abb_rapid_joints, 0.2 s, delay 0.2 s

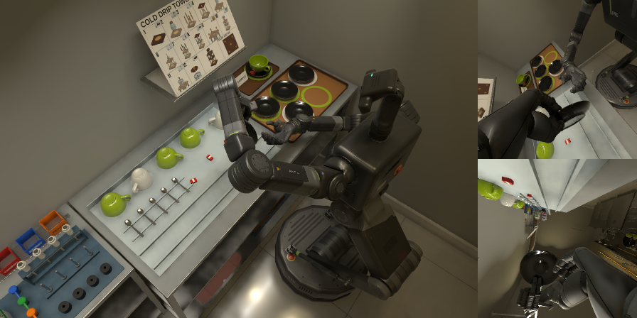R joints 37 19 -57 105 -39 27 -65, 390 142 222, 29 58 77, -39 80 -46, 31, tips 15 24 124, 21 70 125, 4 70 125, -12 71 121, -28 73 109. L joints -24 129 45 95 143 -78 -50, 416 265 330, -3 21 -98, -17 96 21, 0, tips 16 -41 123, 24 -56 124, 7 -56 124, -10 -43 56, -22 -42 51. Torso joints 246. Base. Camera -204 837 1284, 43 -39 -81, -67 -74 0
T_ROB_R: MoveAbsJ [36.8,18.7,-56.9,105.2,-39.4,27.1,-65.1], vmax, fine, tool0;
T_ROB_R: g_MoveTo 30.6;
T_ROB_R: Set_thumb [14.6,24.3,124.1];
T_ROB_R: Set_index [21.1,70.0,125.2];
T_ROB_R: Set_middle [4.3,69.9,125.1];
T_ROB_R: Set_ring [-12.5,70.5,121.3];
T_ROB_R: Set_little [-28.0,72.6,109.4];
T_ROB_L: MoveAbsJ [-24.0,129.3,44.7,95.3,143.3,-78.0,-50.3], vmax, fine, tool0;
T_ROB_L: g_MoveTo 0.1;
T_ROB_L: Set_thumb [16.1,-40.6,122.6];
T_ROB_L: Set_index [23.8,-55.6,124.2];
T_ROB_L: Set_middle [7.5,-55.7,124.1];
T_ROB_L: Set_ring [-9.8,-42.5,56.2];
T_ROB_L: Set_little [-22.0,-41.9,51.1];
Set_torso [246.2];
Set_base [0.0,0.0,0.0];

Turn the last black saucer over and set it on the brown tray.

T_ROB_R: MoveAbsJ [37.0,18.7,-57.0,105.3,-39.5,27.0,-65.0], vmax, fine, tool0;
T_ROB_R: Set_thumb [14.7,24.7,124.1];
T_ROB_R: Set_middle [4.2,69.5,125.0];
T_ROB_R: Set_ring [-12.5,70.1,121.3];
T_ROB_R: Set_little [-27.9,72.1,109.4];
T_ROB_L: MoveAbsJ [-31.2,133.9,57.9,93.5,143.9,-75.1,-39.7], vmax, fine, tool0;
T_ROB_L: g_MoveTo 0.0;
T_ROB_L: Set_thumb [16.1,-59.9,114.1];
T_ROB_L: Set_index [21.4,-44.3,119.2];
T_ROB_L: Set_middle [5.6,-43.8,118.0];
T_ROB_L: Set_ring [-9.9,-42.0,56.6];
T_ROB_L: Set_little [-21.3,-41.1,51.9];
Set_base [-0.1,0.0,0.0];
